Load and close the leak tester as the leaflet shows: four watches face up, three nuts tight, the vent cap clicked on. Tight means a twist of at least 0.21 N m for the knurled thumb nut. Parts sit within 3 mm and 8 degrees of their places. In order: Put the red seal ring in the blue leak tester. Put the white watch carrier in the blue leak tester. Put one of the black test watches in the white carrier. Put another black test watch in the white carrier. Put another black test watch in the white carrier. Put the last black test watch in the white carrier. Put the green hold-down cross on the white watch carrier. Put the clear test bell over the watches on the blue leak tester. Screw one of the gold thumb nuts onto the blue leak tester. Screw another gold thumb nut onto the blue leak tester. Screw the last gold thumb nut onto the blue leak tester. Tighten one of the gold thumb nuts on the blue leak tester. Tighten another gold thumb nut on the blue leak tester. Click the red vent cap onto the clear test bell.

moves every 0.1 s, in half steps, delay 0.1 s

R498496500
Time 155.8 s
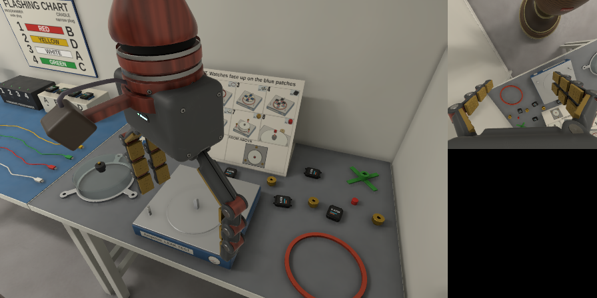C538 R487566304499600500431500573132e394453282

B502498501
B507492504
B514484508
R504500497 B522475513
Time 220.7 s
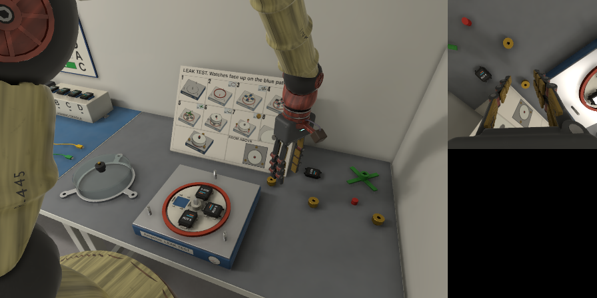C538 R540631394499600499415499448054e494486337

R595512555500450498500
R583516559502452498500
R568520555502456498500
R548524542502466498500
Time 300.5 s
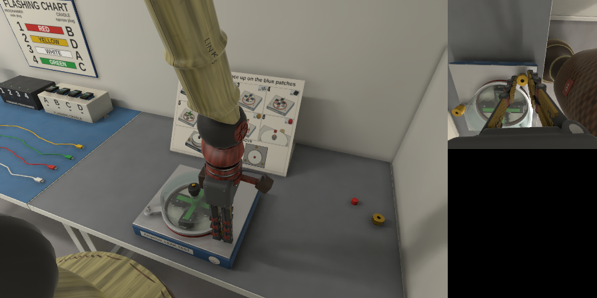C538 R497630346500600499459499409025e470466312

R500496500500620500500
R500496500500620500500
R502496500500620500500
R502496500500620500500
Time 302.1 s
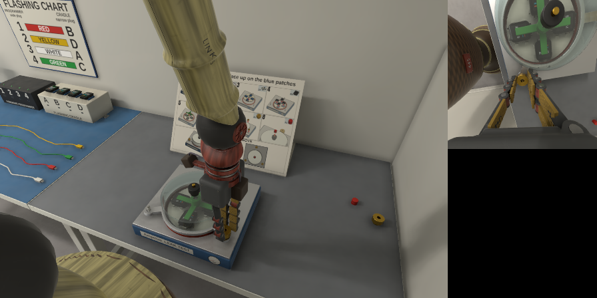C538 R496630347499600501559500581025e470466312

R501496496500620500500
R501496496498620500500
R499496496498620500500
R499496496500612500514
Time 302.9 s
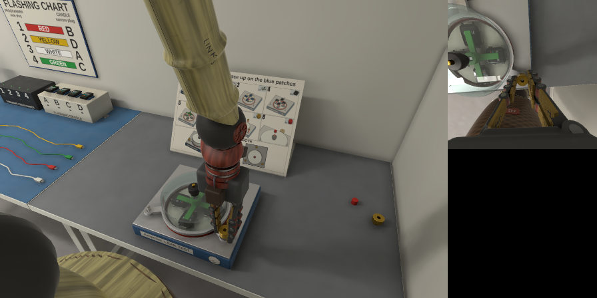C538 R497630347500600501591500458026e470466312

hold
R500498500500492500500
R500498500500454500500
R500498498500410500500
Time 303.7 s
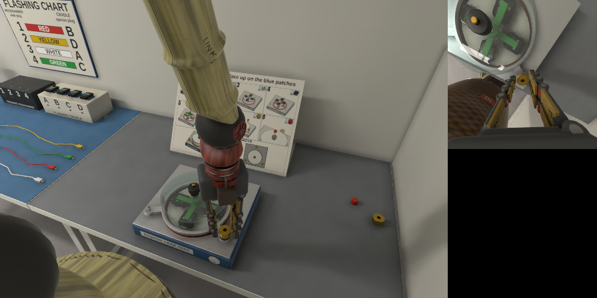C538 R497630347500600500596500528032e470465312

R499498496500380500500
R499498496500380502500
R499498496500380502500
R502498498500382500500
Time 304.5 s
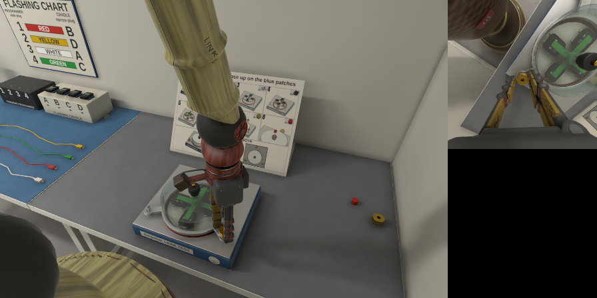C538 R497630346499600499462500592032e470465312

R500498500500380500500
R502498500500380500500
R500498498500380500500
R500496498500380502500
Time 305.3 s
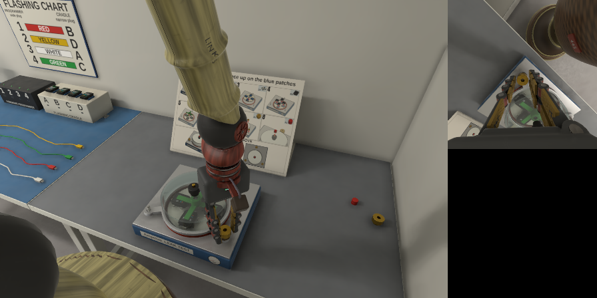C538 R497630346500600499412499452032e471465312

R500496500500380500500
R500498500500380500500
R500498498500382500500
R500498498500382500500
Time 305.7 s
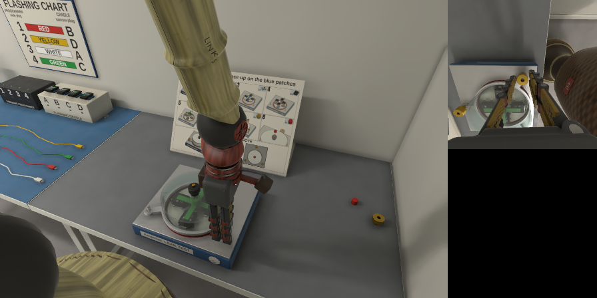C538 R497630346500600499467500406032e470465312

R500496498502380500500
R501496496502388500500
R501496496500426500500
hold
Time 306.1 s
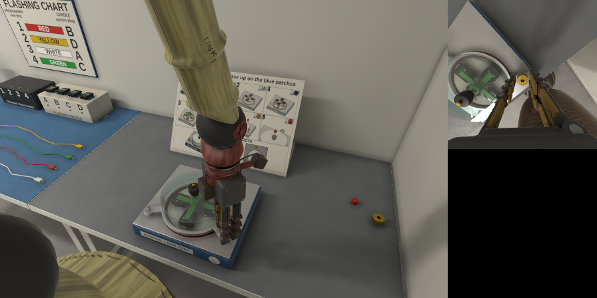C538 R497630346501600500555500416032e470465312

hold
R500498498500500500468
hold
hold
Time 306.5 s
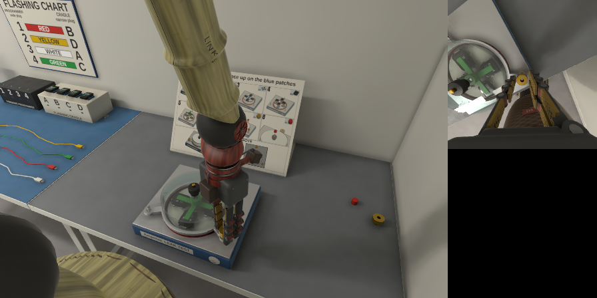C538 R497630346501600500566499425032e470465312

hold
hold
hold
hold
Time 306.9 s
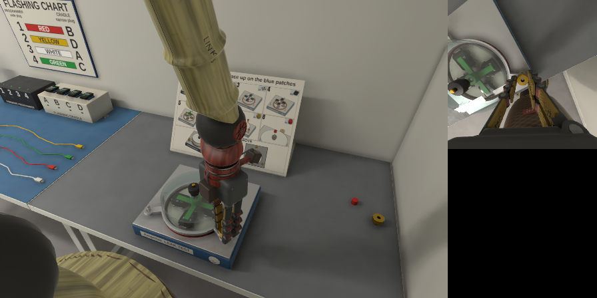C538 R497630347500600500566500425026e470465312

hold
hold
hold
R501496496500548500500
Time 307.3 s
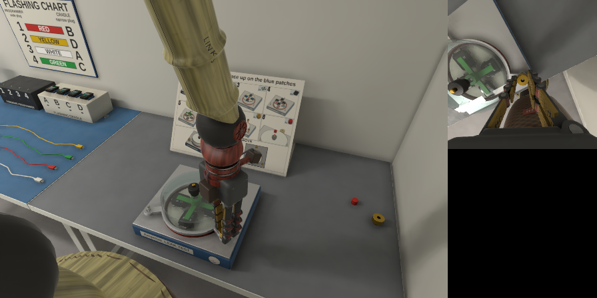C538 R497630347500600500566500425025e470465312

R501496496500594500500
R501496496500618500500
R502498498500620500500
R502498498500622500500
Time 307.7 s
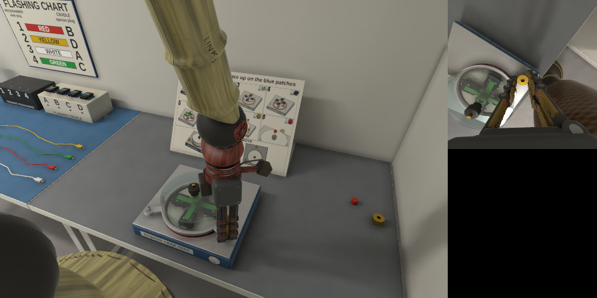C538 R497630347500600500511500401025e470465312

R501496496500622500500
R502496498500620500500
R502496498500620500500
R502498498500620500500
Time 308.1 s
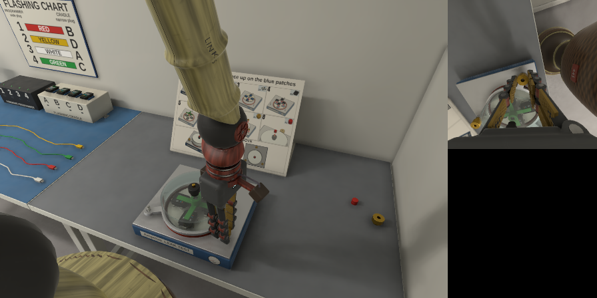C538 R497630346500600499441500419025e471465312

R502498498500620500500
R502498498500620500500
R502498498500620500500
R502498498500620500500
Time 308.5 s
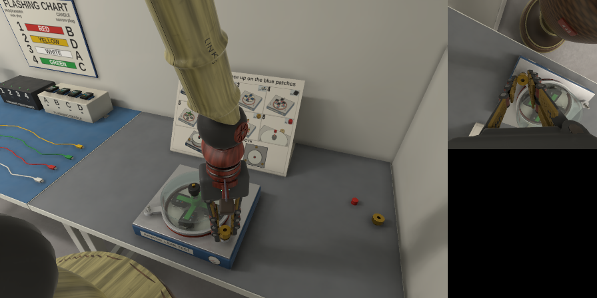C538 R497630346500600500401500490025e471465312

R504498497500620500500
R504498497500620500500
R503498495500620500500
R504498497500620500500
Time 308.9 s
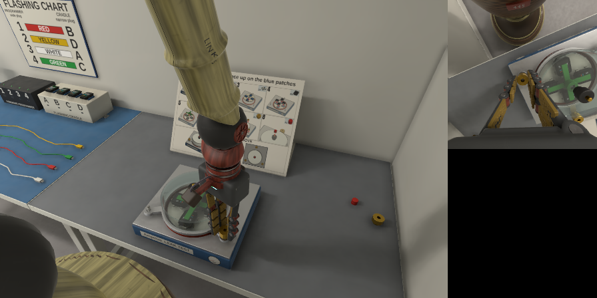C538 R497630346499600500433499574025e471465312

R504498497500620498500
R504498497500620498500
R504498497500620498500
R502498498500620500500
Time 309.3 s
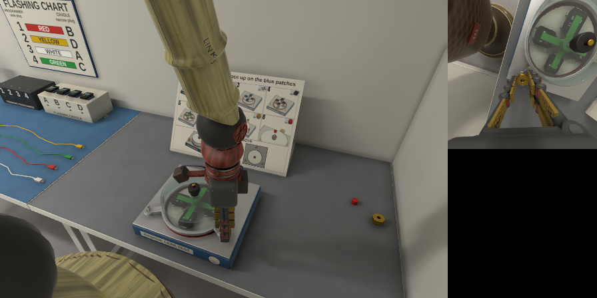C538 R496630346499600500500500600025e471465312

R501498496500620500500
R501498496500620500500
R501498496498620498500
R501498496498620500500
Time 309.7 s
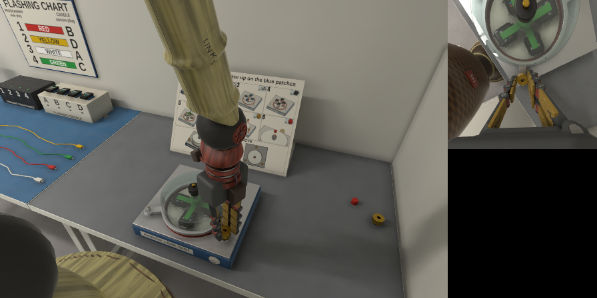C538 R496630346499600501581500559025e471465312

R499498496500620500500
R501498496500620500500
R501498496498612500515
R501498496498574500507
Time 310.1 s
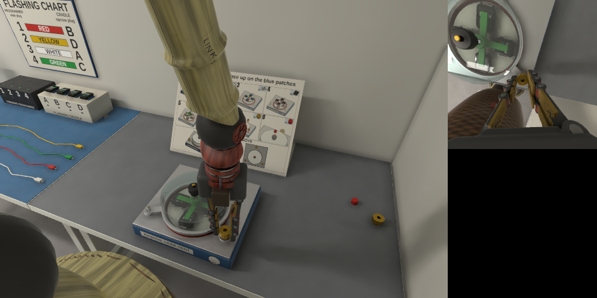C538 R497630347500600501598500479025e471465312

hold
R501498496500506500500
hold
hold
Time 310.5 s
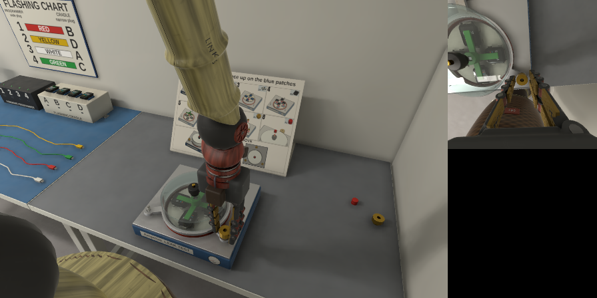C538 R497630346500600500591500458034e471465312

hold
hold
hold
hold
R502468498500496500500
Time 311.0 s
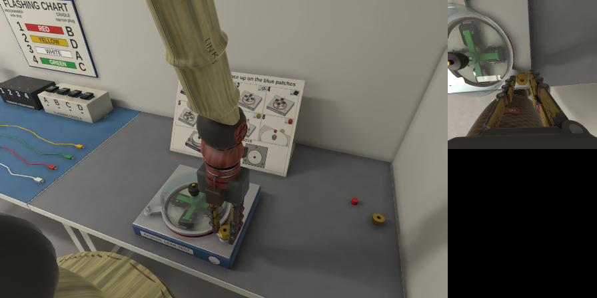C538 R497630346500600500591500458032e471465312

R510444501500486500510
R539436507502456500500
R570454510500426500500
R600476518500406500500
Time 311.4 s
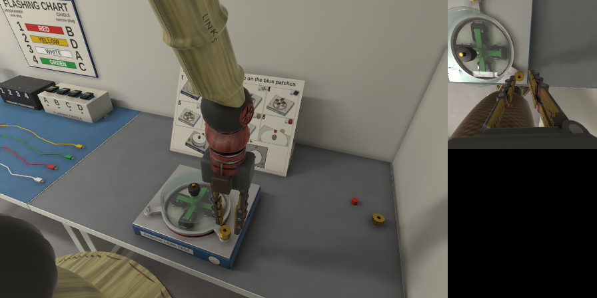C538 R499622347500600501595500470032e468461307

R610498519498402500500
R610508519500402500500
R607508517500402498500
R605508518502400498500
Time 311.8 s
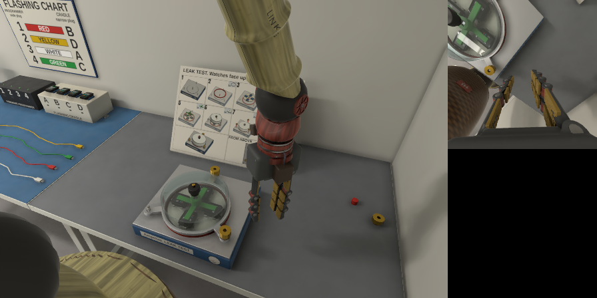C538 R523621352499600500591501542042e478464310

R605512518502400498500
R608516519502400498500
R608516519500402498500
R607516517500402498500
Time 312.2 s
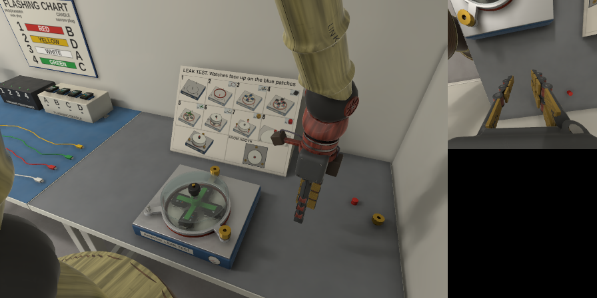C538 R544624355498600500542500591042e492471315

R605514516502402498500
R603514516502400498500
R603514518502400498500
R604516522502400498500
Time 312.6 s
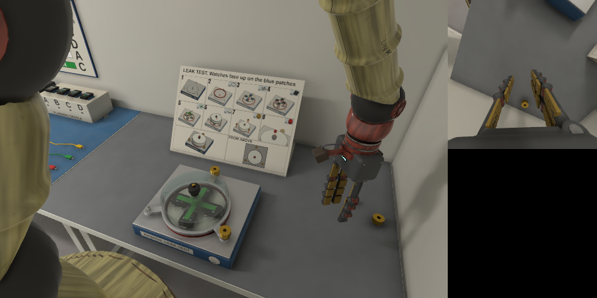C538 R566628359498600500475500597042e505481318

R606518522502402498500
R602518522501404496500
R594518521501412496500
R573522514502432498500
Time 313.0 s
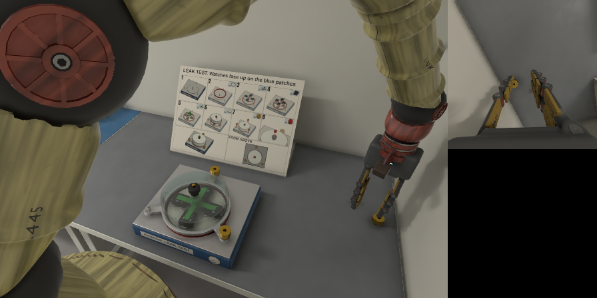C538 R588632363498600499420499559042e518493322

R552522509502456498500
R525516503502478498500
hold
R498496498
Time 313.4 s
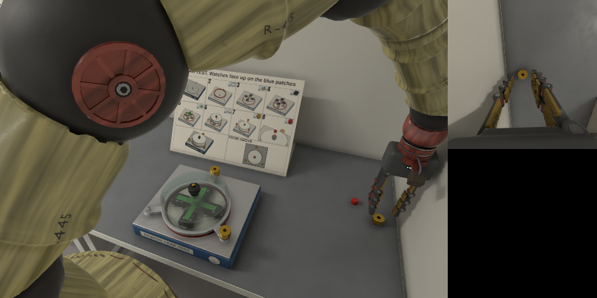C538 R597636365499600500406500535042e525502324

hold
hold
R495514497
R494530497
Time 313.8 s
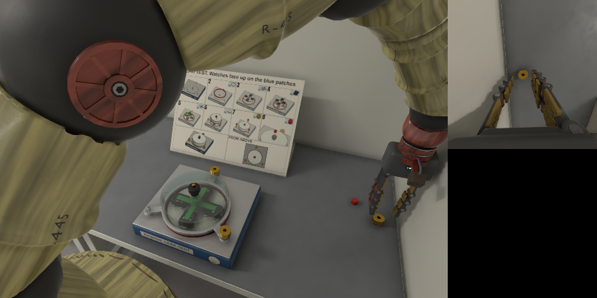C538 R597636365500600500406500535042e525502323

R494538497
R498532500
R498522500
R496514499
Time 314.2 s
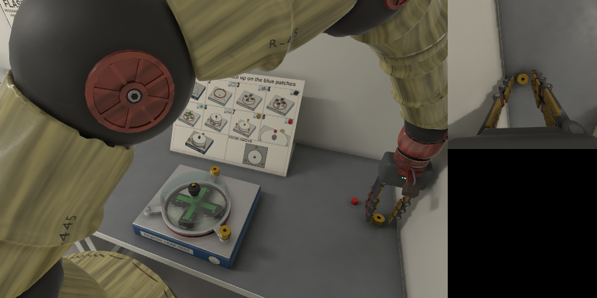C538 R597643364499600500406499535042e527506324

R496504499
hold
R498496500
R498496500500500498460
R498496500500500500460
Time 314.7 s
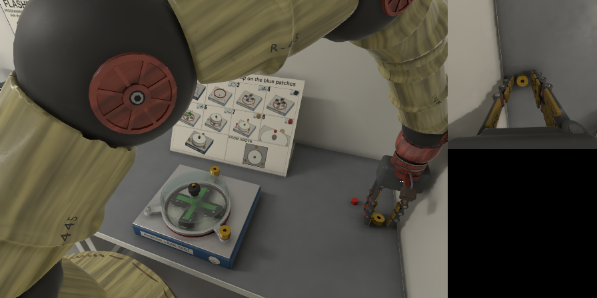C538 R597646364499600500406499535042e527507325

R498496498500500500460
R498496498
hold
R498494500500500500461
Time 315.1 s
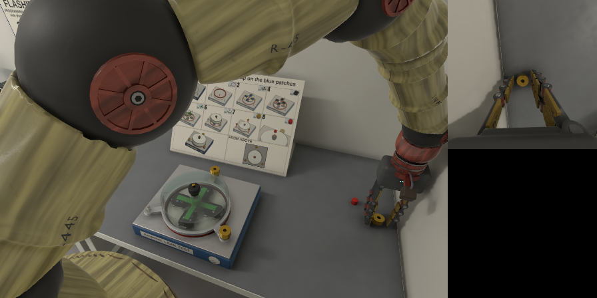C538 R597646364499600500406499535041e527507325

hold
hold
hold
hold
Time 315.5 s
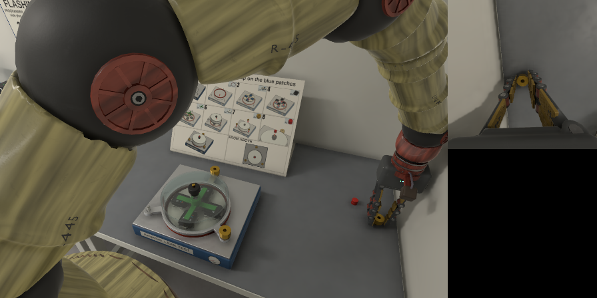C538 R597646364499600500406499535026e527508325

R496494499
R496480501
R496464501
R496448501
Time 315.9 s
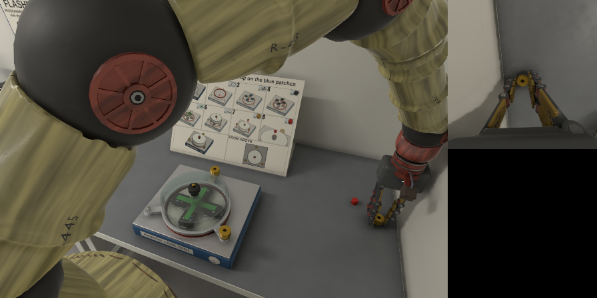C538 R597645364499600500406499535026e527507325

R496448499
R498462500
R498482500
hold
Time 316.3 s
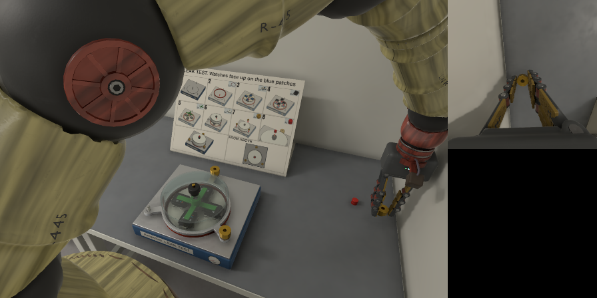C538 R597636365500600500406500535026e525501323

hold
hold
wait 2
R494494499
hold
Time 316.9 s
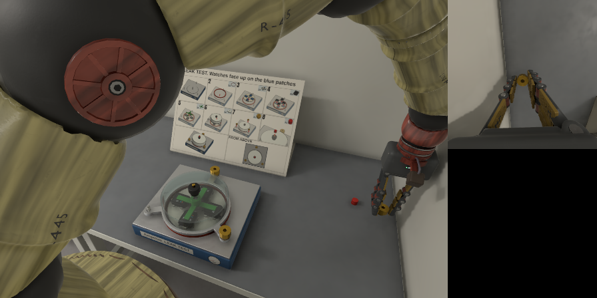C538 R597636365499600500406499535026e525501323

hold
hold
R473482498500488500500
R447468495500474500500
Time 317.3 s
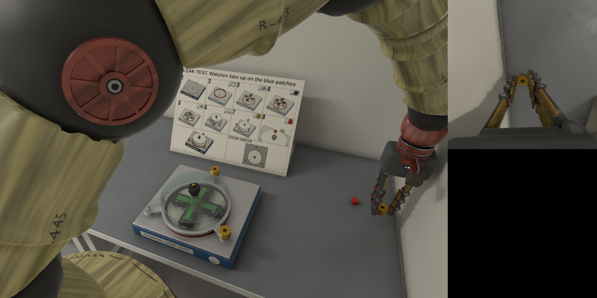C538 R596636365499600500406499535026e524501323

R419452495500456498500
R404450493500442500500
R396450496498434500500
R393454497498432502500
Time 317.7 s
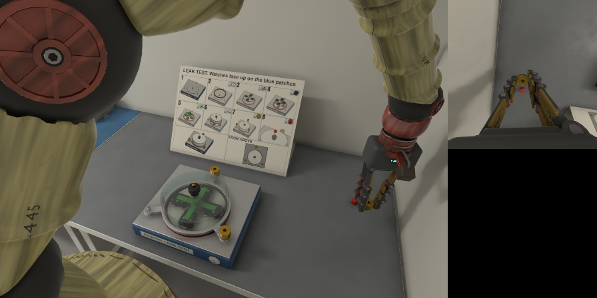C538 R583628364501600500400501508026e514489321

R391456497498432502500
R389460497498430502500
R387464500500430502500
R385468502500430502500
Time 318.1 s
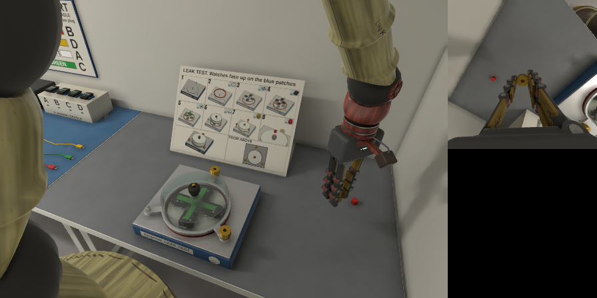C538 R561620363501600499408501462026e500477319

R383472500498432502500
R381474500498432502500
R377474501498430502500
R377472503501430504500
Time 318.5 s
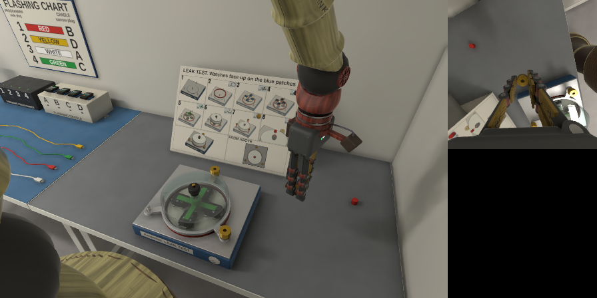C538 R538615364502600499436501423026e485468315

R379474505501430504500
R382478506500430502500
R380482507498430502500
R378482507498430502500
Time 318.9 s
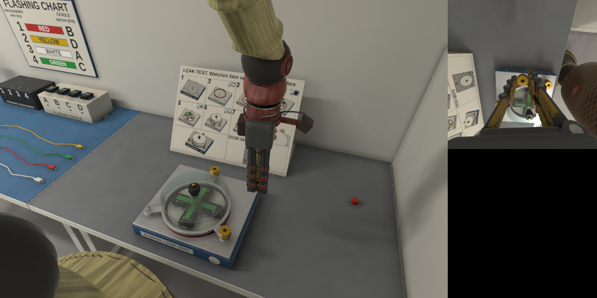C538 R514610365502600500479500402026e470461311

R379482503501432504500
R383480498501432504500
R384482496501430504500
R385484500499430504500
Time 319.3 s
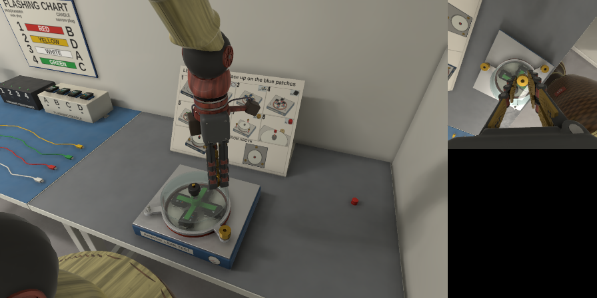C538 R490607366502600500527500404026e458457306

R381490502499430504500
R379496503501430504500
R381510500501430504500
R389524499501432504500
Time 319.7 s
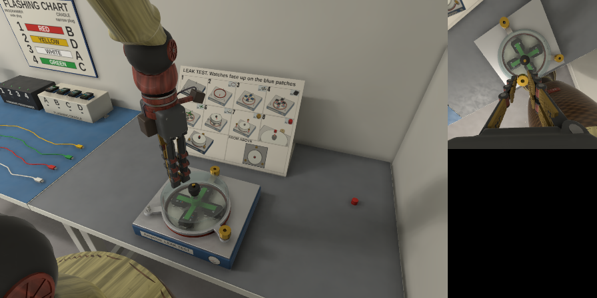C538 R466606367502600500569499428026e450456301

R413550498501436504500
R441570496501442504500
R471572496501460504500
R492554499500476502500
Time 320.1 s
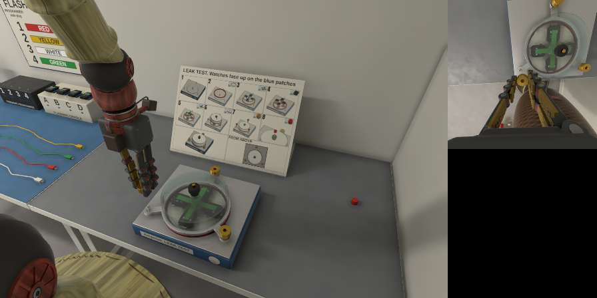C538 R449613366501600500592499460026e445459308

R502528500
R502508498
hold
hold
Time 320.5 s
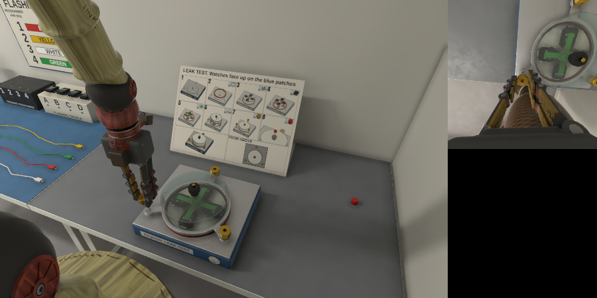C538 R447623367500600500597500475026e445462315

hold
hold
hold
R504498497
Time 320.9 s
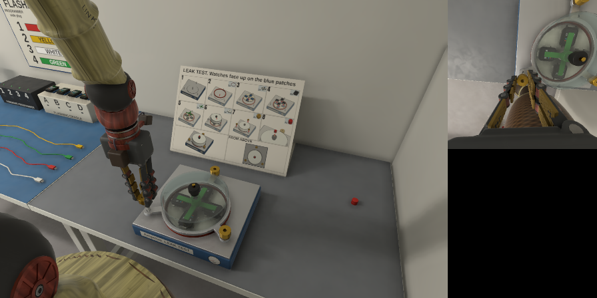C538 R447623367500600500597500475026e445462315

hold
R504498497
hold
hold
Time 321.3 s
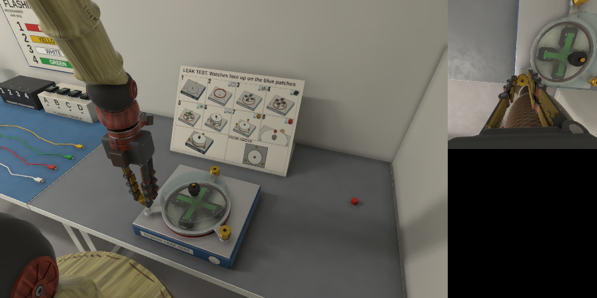C538 R447623367500600500597500475026e446462315

R502506498
R502516500
R502522500500498500500
R502520500
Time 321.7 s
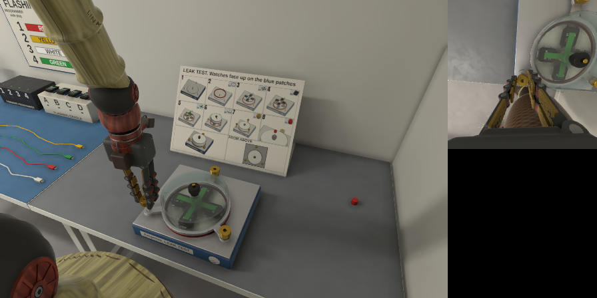C538 R448626367500600500597500475026e446463317

R502520498
R501518496
R502510498
hold
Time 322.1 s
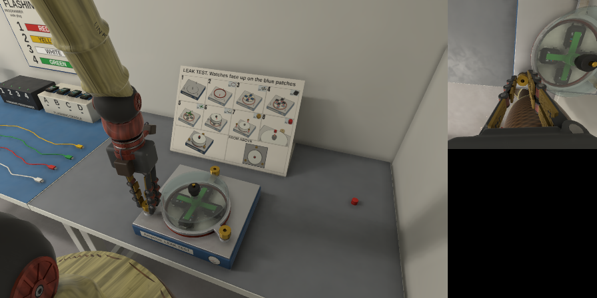C538 R448630367500600500597500475025e446466321

hold
R502502500502546500500
R502502500502594500500
R502500500500620500500
